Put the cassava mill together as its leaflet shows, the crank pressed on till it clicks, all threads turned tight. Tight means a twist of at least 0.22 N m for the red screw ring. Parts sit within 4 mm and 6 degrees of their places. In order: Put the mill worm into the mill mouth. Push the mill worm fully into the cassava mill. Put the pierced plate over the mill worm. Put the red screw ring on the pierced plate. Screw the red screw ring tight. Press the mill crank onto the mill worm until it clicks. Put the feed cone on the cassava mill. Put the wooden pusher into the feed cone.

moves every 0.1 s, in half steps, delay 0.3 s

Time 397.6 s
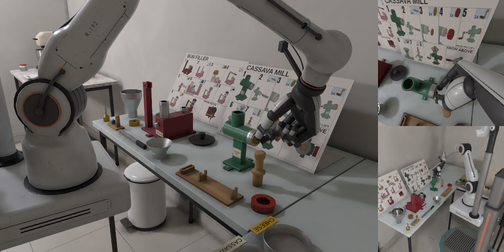C520 R552577442434574513567549556002t521549676i522584678m509562606r486557594l470556585e481470405

Ri501494498m500500495r500500496l501501496
R498500499t499500500i500500501m500500495r500500496l501501496
Rt499497501i499503501r500500496
Rt499493503i498508503m500502505r500500503l500499502
Rt500494502m500502506r500499505
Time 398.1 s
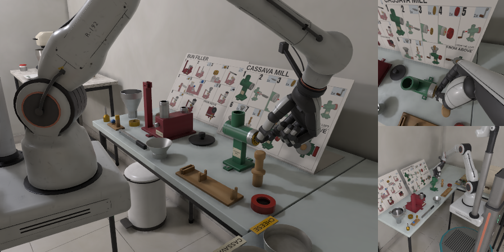C520 R552578442434574513567550556000t522557674i524575676m509562599r486557588l470557579e481470404

Rt500496501l500499503
Ri500501500m500500502r500500503l500500503
Rm500499502
R497498501r499501502l500500503
Rm500499501
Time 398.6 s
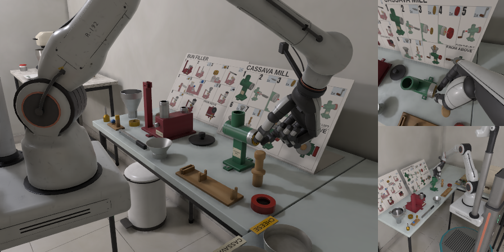C520 R552578442434574513567550556002t521550676i522583679m509563603r486556592l470555582e481470404

hold
hold
R500498496
R503498493t500497500i500503500
R507500490t500491500i499509500
R507498484498500499500t500486500i499514500
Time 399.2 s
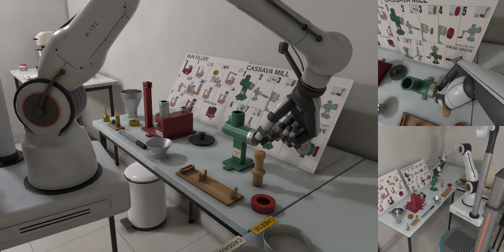C520 R552578442434574513567550556001t521550676i522583678m509562605r486557594l469555585e481470404

R510496467489506491500t500484500i499516500
R511494452479510484500t500483500i499517500
R503494453474512480500t500484500i500516500
R495496463475512478500t500489500i500511500
R486496472475512478500
